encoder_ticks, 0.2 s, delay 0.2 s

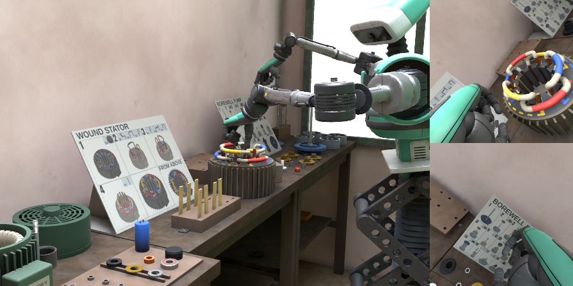R joints 147 82 -121 96 84 -80 27, 501 -473 1065, -12 3 -99, 96 -26 -12, 12, tips 18 28 107, 17 67 107, 7 43 74, -10 40 65, -22 39 59. L joints 94 55 -90 114 69 -46 24, 530 88 926, 11 -7 -99, -75 65 -13, 7, tips 17 -31 107, 18 -63 108, 6 -43 74, -10 -40 66, -21 -39 59. Torso joints 220. Base. Camera 260 1711 1250, 21 -96 -18, -98 -21 1
3723,2984,672,3136,3003,1139,2358,12,18,28,107,17,67,107,7,43,74,-10,40,65,-22,39,59,3123,2678,1022,3341,2829,1522,2325,7,17,-31,107,18,-63,108,6,-43,74,-10,-40,66,-21,-39,59,220,0,0,2048

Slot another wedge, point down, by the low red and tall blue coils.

3722,2984,672,3136,3002,1139,2359,12,17,28,107,17,67,107,7,43,74,-10,40,65,-21,39,59,3128,2827,1016,3354,2781,1502,2419,8,17,-31,107,18,-63,108,6,-44,74,-10,-40,65,-21,-39,59,220,0,0,2048
